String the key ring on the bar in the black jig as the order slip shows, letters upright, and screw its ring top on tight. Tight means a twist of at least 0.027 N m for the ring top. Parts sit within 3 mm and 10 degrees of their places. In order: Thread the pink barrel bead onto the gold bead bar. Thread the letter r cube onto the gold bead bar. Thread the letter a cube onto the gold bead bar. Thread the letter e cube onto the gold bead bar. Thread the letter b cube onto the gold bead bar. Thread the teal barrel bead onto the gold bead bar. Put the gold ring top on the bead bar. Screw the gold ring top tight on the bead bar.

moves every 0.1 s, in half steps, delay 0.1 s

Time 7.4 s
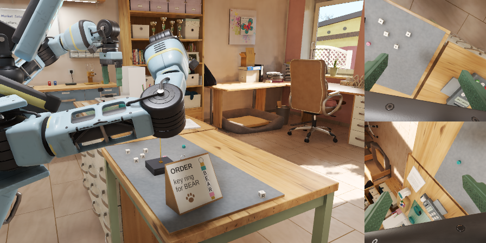C514 R501531505529570565475571434110e488530402 L427531534501600500435500576110e353497546

R462562510450504516500e471462570
R464548514458506513500e467464569
R467536513464508510500e465464563
R471528510468508507500e463464553
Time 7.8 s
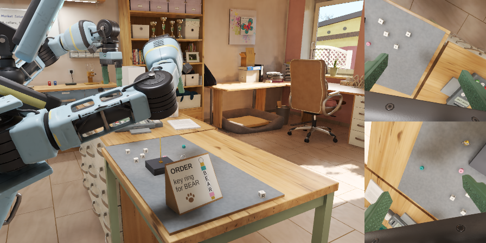C514 R493544507521592534467539414110e482523417 L426530534501600500435500576110e353498546

R474520508471510506500e461466554
R480512506474510503500e461470550
R483504503478510500500e462472542
R484500501480512499500e463476535
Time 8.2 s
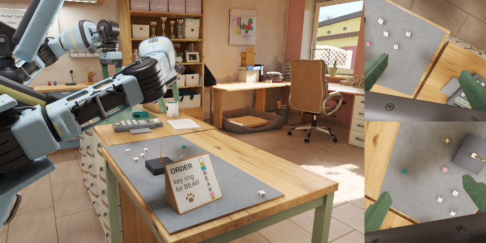C514 R487548508518598511459518410110e474516428 L426530534501600500435500576110e353498546

R485496499485512499500e467478531
R487492500485510499500e465480527
R489490499487510498500e468482529
R491488500490510497500e471484524
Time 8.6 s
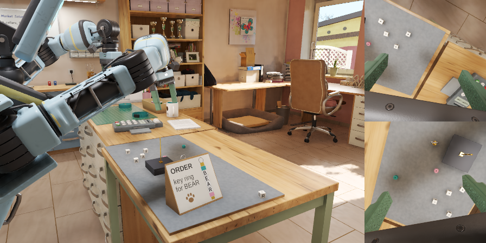C514 R484548508519598497452506412110e466511435 L426530534501600500435500576110e353498546

R491488500491508496500e473486520
R491488500493508497500e473488518
R493488501495506497500e478490514
R496488500496506498500e481490511
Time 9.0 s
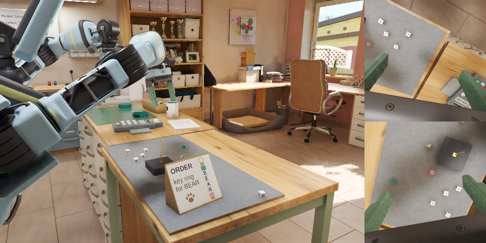C514 R482545509520597488446501416110e459507441 L426530534501600500435500576110e353498546

R496492500496504498500
R496494500496504498500
R496494500
hold
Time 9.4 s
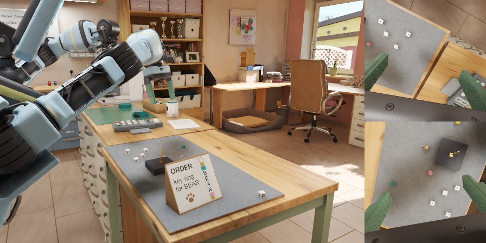C514 R481543509521597485443500418110e456506443 L426530534501600500435500576110e353498546

hold
R503502499500500500495
R502510501499500497500
R500522500497500496487
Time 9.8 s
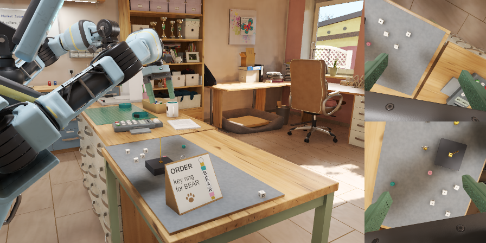C514 R481543508521597485443500418105e456506443 L426530534501600500435500576110e353498546

R501544498496500494500
R504564497495500491482e515514496
R504582497492500489500e511520501
R502590496491500487478
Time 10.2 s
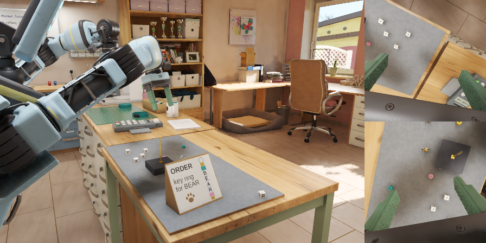C514 R481554508527595482443500418074e459510442 L426530534501600500435500576110e353498546

R501594498491500487500
R502594496493500488478
R504592497493500488500e503538517
R504592497492500489488e495536520
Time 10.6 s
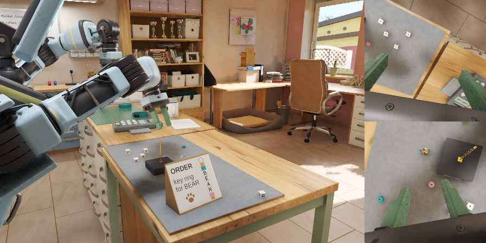C514 R482572508535591476443500418042e461516444 L426530534501600500435500576110e353498546

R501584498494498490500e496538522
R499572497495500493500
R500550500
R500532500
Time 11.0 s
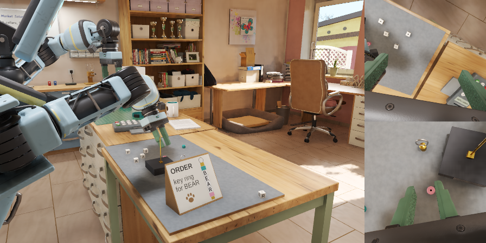C514 R482591507541586471443500418030e460526449 L426530534501600500435500576110e353497546

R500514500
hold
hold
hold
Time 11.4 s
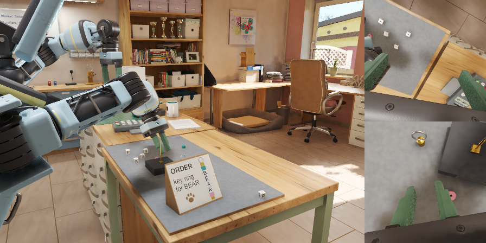C514 R482594507541586471443500418030e460527449 L426530534501600500435500576110e353497546

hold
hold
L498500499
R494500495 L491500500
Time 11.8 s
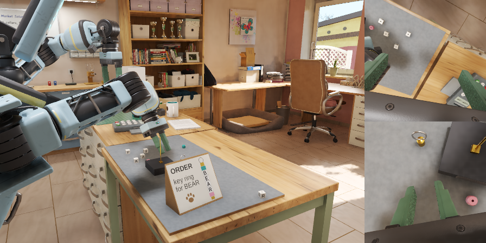C514 R482594507541586471443500418030e460527449 L426530534501600500435500576110e353497546

R483500490 L481500502
R467498482 L462500504
R453498473500498500500e508474484 L446498505
R449498469e507470481 L439498506
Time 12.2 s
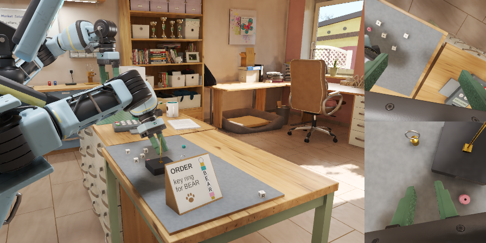C514 R477594504541586472443500418030e462523446 L421530534501600500435500576110e346498549

R450500469 L440500505
R462500477 L456500503
R477500487 L474500503
R490500493 L488500501
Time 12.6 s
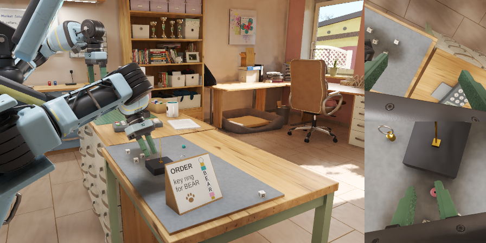C514 R468594499542586472444501417030e463520444 L410530535501600500435501576110e338499552

hold
L500500500
hold
R500502500
R497512496499500502500
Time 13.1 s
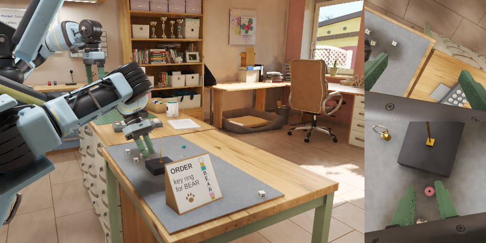C514 R467594498541586472443500418030e463520444 L409530535501600500435500576110e337499552

R494522495
R495526496
R498524499
R500516500
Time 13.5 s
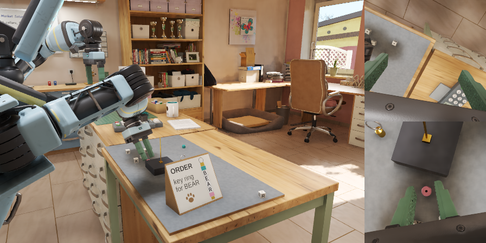C514 R466598498541587471443499418030e463522444 L409530535501600500435500576110e337499552

hold
hold
R500500500500500500481
hold
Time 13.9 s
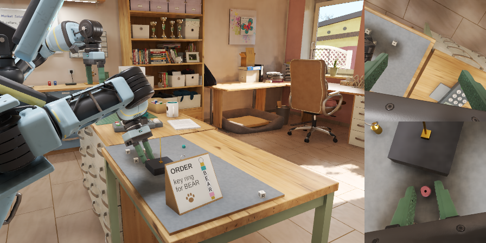C514 R466600498541587471443500418030e463523445 L409530535501600500435500576110e337499552

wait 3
R500500500500500500496
R500500500500500500505
hold
hold
R500488500
R501474498500498500500
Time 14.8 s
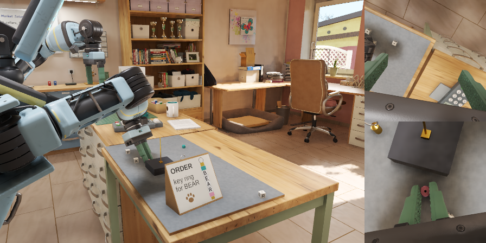C514 R466600498541587471443499418014e463523445 L409530535501600500435500576110e337499552

R504454495502492501500e501464485
R507438490502486501500
R511432486500478500500
R516434481500470500500
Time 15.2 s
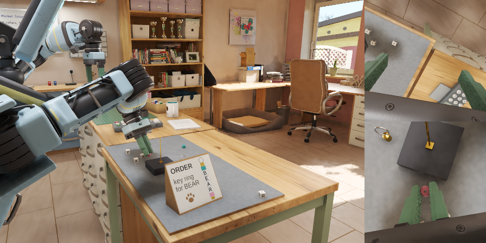C514 R467589496543587475450500413014e465514439 L409530535501600500435500576110e337499552

R515438478500466500500
R516440476500466500500e515454445
R517444473498468499500
R519446469500468500500
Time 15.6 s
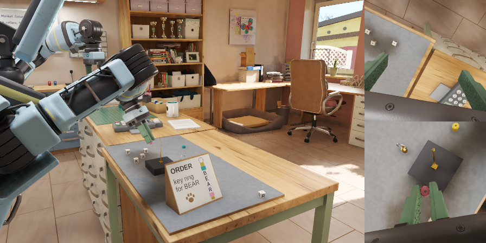C514 R470577492547587486470500405014e468507430 L409530535501600500435500576110e337499552

R520454467500470500500
R519464469500474500500
R513480477500482500500
R508494488499490502500e512506479
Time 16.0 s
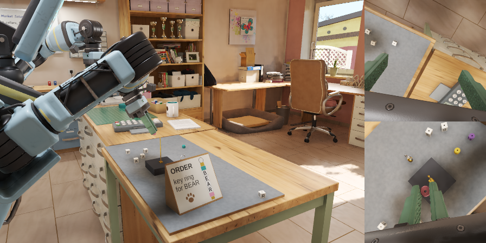C514 R475566485550587498494501400014e473501415 L409530535501600500435500576110e337499552

Re508508493
hold
R500500500
hold
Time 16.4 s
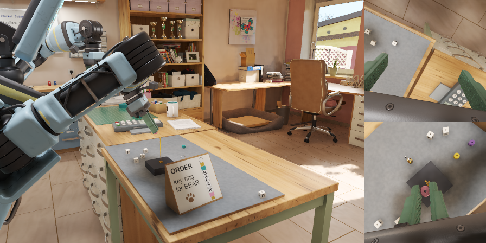C514 R475566484549587498497500400014e474502414 L409530535501600500435500576110e337499552

hold
R509504500
R519508498
R521510497
R518510500
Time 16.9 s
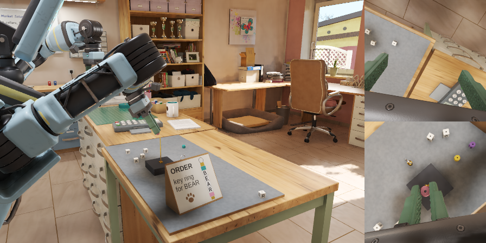C514 R479567483549587498496500400014e475504413 L409530535501600500435500576110e337499552

R509510500
R502510501
R500510500
R500510500
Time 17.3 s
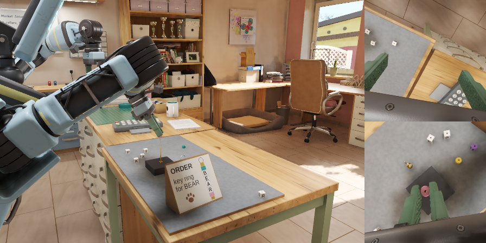C514 R480569483549587498496500400014e476505413 L409530535501600500435500576110e337499552

R500510500
R500508500
hold
hold
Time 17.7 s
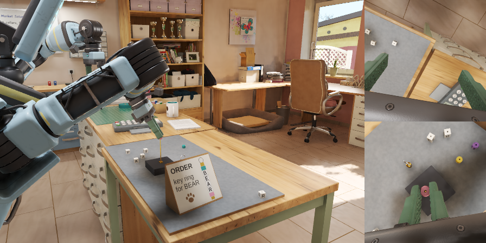C514 R480571483549587498497500400014e476506413 L409530535501600500435500576110e337499552

hold
R500510500
R500522500
R500538500
R500548500
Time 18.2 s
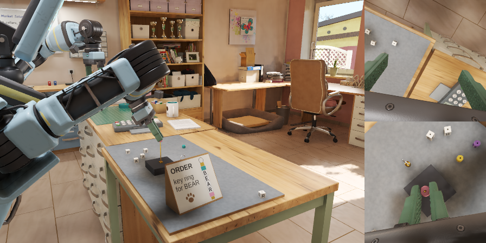C514 R480576483549587498496500400014e477508414 L409530535501600500435500576110e337499552

R498554499
R498554499e505522513
R498552499e503518512
R500546500
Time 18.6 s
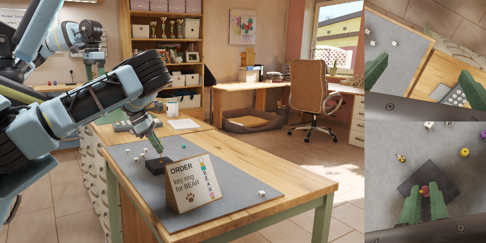C514 R480587483549587498496500400014e478513417 L409530535501600500435500576110e337499552

R500534500
R500520500
R500508500
R500504500500500500514
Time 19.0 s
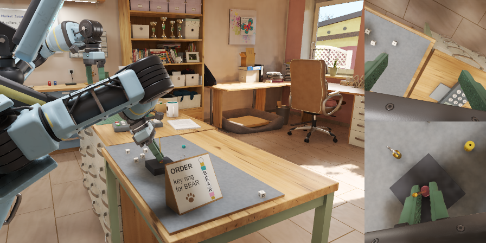C514 R480592483549587498496500400014e479515418 L409530535501600500435500576110e337499552

hold
hold
hold
hold
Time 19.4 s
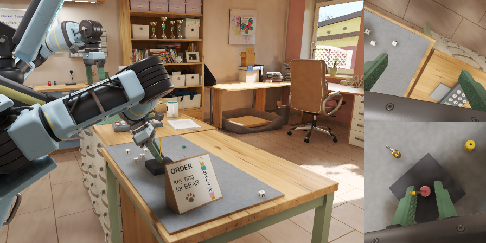C514 R480593483549587498496500400028e479516418 L409530535501600500435500576110e337499552

hold
R488494501
R479486501
R479480501
R488476503500498500500
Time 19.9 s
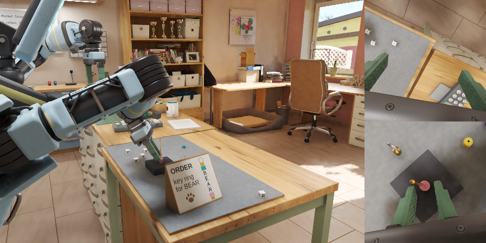C514 R477590484550587498496500400028e478515419 L409530535501600500435500576110e337499552

R514472502500496500500
R547470503
R574464502500496500500e509490467
R590460503500494500500e508490464
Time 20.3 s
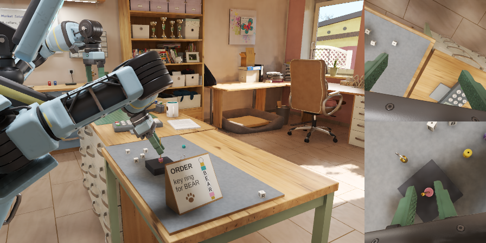C514 R483584484549587499498500400028e478513416 L409530535501600500435500576110e337499552

R594456503500494500500
R597458502500494500500
R597462496501494498500
R596470484501494498500
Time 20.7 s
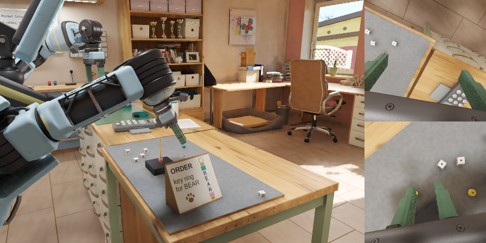C514 R503575485549587502503500400028e481512409 L409530535501600500435500576110e337499552

R597476473501494498500e511504463
R595484464500494500500e511506463
R591492455500494500500e513512460
R589502445e514518453
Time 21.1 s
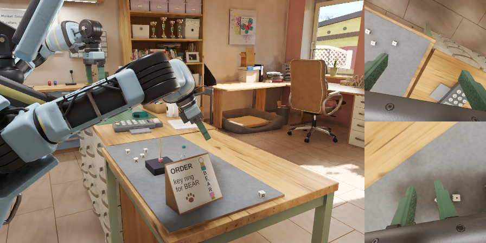C514 R524571478549587504508500400028e483513402 L409530535501600500435500576110e337499552

R581508437501494498500e513518446
R573516431501494498500e512520443
R563524424501494498500e511524436
R552532419500494500500e508526433
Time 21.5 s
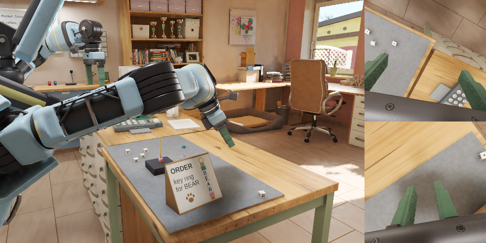C514 R541573464550587506512500401028e486517391 L409530535501600500435500576110e337499552

R545540415500494500500e503526428
R541542415500494500500
R539544414500494500500
R536544420500494500500
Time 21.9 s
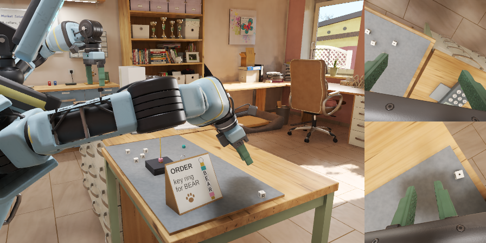C514 R552583443549587509517500401028e487525372 L409530535501600500435500576110e337499552

R528546436e496538449
R519544456501498498500
R510538478
R503528495500500500500
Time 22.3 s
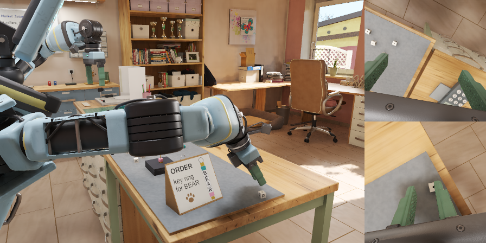C514 R557592433550586510519500402028e487532365 L409530535501600500435500576110e337499552

R500516500
R500506500
hold
hold
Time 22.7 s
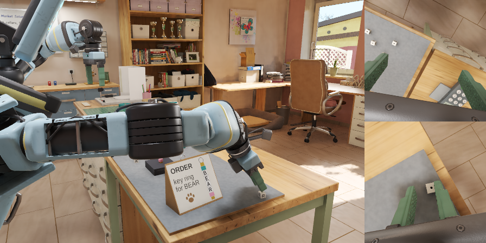C514 R557594433549586510519500402028e487532365 L409530535501600500435500576110e337499552

R504502497500498500500
R506506492
R507516490499496502500
R505524494
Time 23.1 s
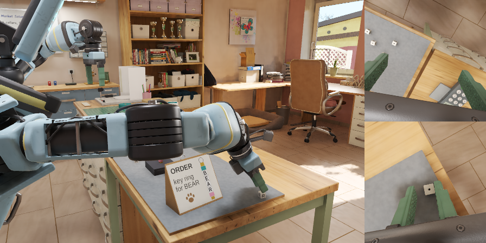C514 R557595432549586510520500402028e487533365 L409530535501600500435500576110e337499552

R504522497
R501516498
R500510500
hold
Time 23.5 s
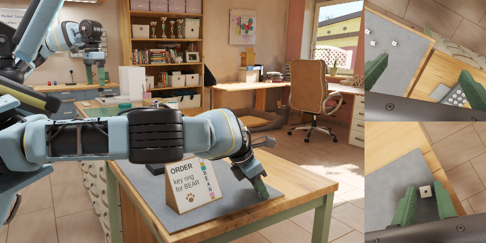C514 R558600431549587510521500402028e487535365 L409530535501600500435500576110e337499552

hold
R500498500500500500483
hold
hold
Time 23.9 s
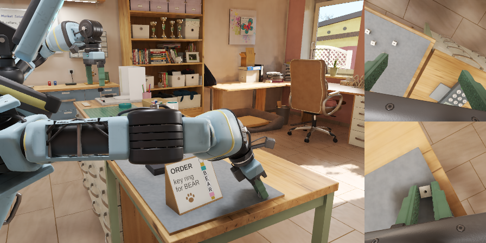C514 R558600431549587510521500402016e487535365 L409530535501600500435500576110e337499552

hold
hold
R500500500500500500494
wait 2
R500488500
R497474501
R488456507500498500500
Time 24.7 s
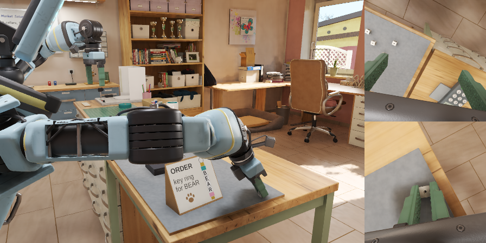C514 R558598431549587510521500402015e487534365 L409530535501600500435500576110e337499552

R475446515500496500500
R455440529500494500500e494472495
R436440540500494500500e493468497
R429440546500492500500
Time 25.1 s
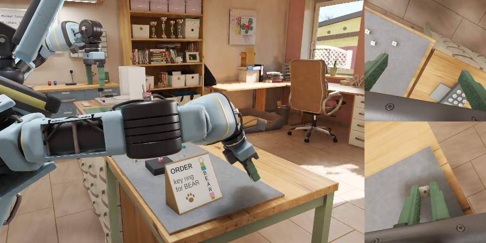C514 R551586436549587512525500403015e486530363 L409530535501600500435500576110e337499552

R429442546500492500500
R427446547499492502500
R424448548499490502500
R423454550500490500500e497468521
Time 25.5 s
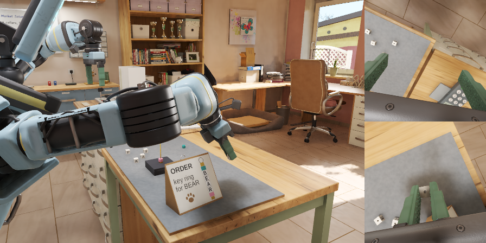C514 R535574446548587515530500405015e485525364 L409530535501600500435500576110e337499552

R419462550500492500500e498466528
R418468551500492500500
R416472555500490500500e504486538
R414480554499490502500e505490545
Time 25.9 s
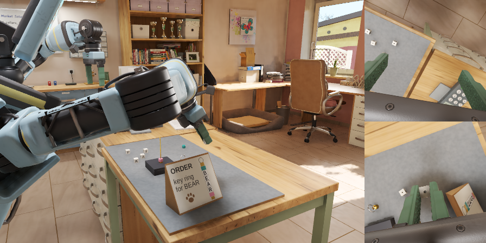C514 R515565458547586519538500407015e485518371 L409530535501600500435500576110e337499552

R414486554499492502500
R413492556500492500500
R411500555500490500500
R412508553500490500500e495480562
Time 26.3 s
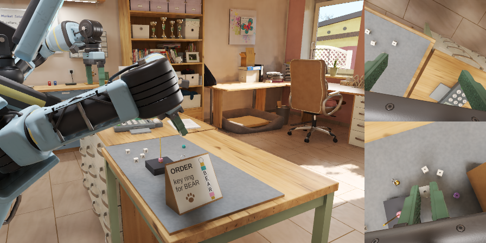C514 R498563469546586521543500410015e485515380 L409530535501600500435500576110e337499552

R415514552500492500500e492478563
R424514548500492500500
R436512540502494501500
R458512527502496501500
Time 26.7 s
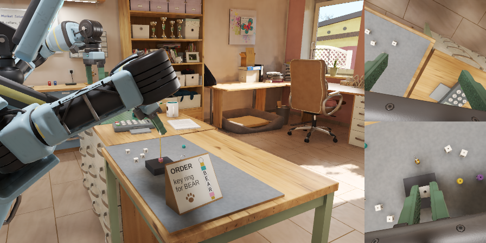C514 R480566480544586524548499412015e483511393 L409530535501600500435500576110e337499552

R481508513500496500500
R493504505
R497502501
hold
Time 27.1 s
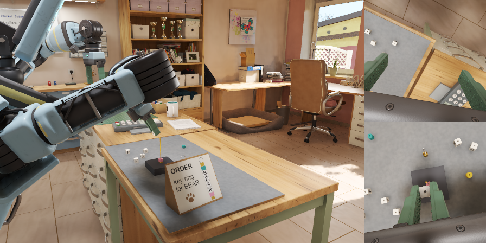C514 R476567482544586525550500413015e483511399 L409530535501600500435500576110e337499552

hold
R510502503
R519504507
R518506509
R513508506
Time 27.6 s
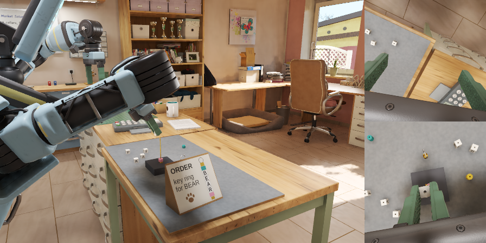C514 R479568483544586525550500413015e483512399 L409530535501600500435500576110e337499552

R505510503
R502510501
R500508500
R500508500
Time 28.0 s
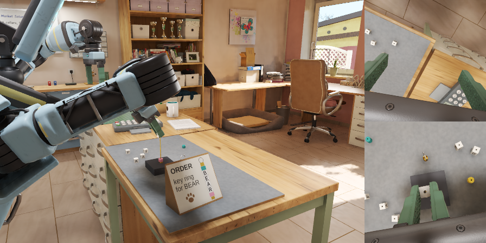C514 R480570484544586525550500413015e484513399 L409530535501600500435500576110e337499552

R500508500
R500508500
hold
R500502500
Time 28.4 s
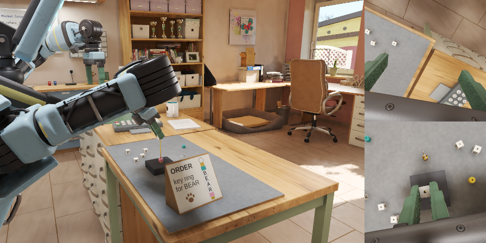C514 R480571484544586525550500413015e484514399 L409530535501600500435500576110e337499552

hold
hold
R500512500e499498502
R498526499
R498542499
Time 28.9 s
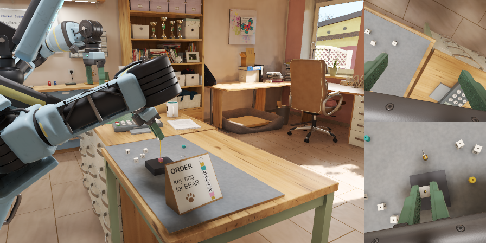C514 R480573484544586525550499413015e484514400 L409530535501600500435500576110e337499552

R500554500
R500558500
R500556500
R500540500
